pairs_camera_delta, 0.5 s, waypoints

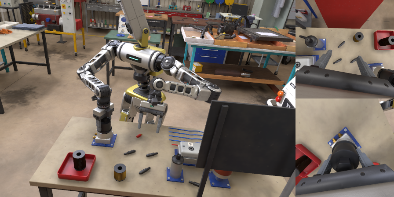R -236 145 1183, -8 87 49, 51 -38 77, 69. L 4 138 1013, -20 98 7, -95 -21 22, 78. Base. Camera 822, 7 -87 -49

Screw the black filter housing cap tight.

R: rotation rx=+0.0 ry=-0.4 rz=-0.2 grip=+12 | L: position x=+0 y=+0 z=+0 | base forward=+0 left=+0 turn_left=+0.0
